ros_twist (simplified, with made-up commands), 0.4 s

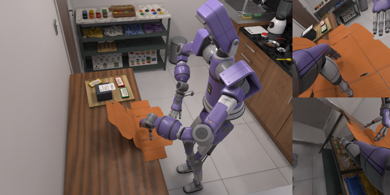R 191 -99 796, 6 9 -99, 58 81 10, 28, tips 56 104 74, 26 141 100, 4 153 102, -18 145 97. L 443 74 887, -1 8 -100, -12 99 8, 96, tips 15 12 123, 21 -105 125, 5 -107 125, -13 -107 122. Base. Camera 668 978 2030, -17 -72 -67, -98 20 2

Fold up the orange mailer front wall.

right_twist: {linear: {x: 0.054, y: 0.021, z: -0.022}, angular: {x: 0.00, y: 0.00, z: 0.00}}
right_gripper: {position: 0.028}
right_thumb: {thumb_x: 0.000, thumb_y: 0.000, thumb_z: 0.000}
right_index: {index_x: 0.000, index_y: 0.000, index_z: 0.000}
right_middle: {middle_x: 0.000, middle_y: 0.000, middle_z: 0.000}
right_ring: {ring_x: 0.000, ring_y: 0.000, ring_z: 0.000}
left_twist: {linear: {x: 0.001, y: -0.006, z: -0.057}, angular: {x: 0.00, y: 0.00, z: 0.00}}
left_gripper: {position: 0.096}
left_thumb: {thumb_x: 0.000, thumb_y: 0.000, thumb_z: 0.000}
left_index: {index_x: 0.000, index_y: 0.000, index_z: 0.000}
left_middle: {middle_x: 0.000, middle_y: 0.000, middle_z: 0.000}
left_ring: {ring_x: 0.000, ring_y: 0.000, ring_z: 0.000}
cmd_vel: {linear: {x: 0.000, y: 0.000}, angular: {z: 0.000}}
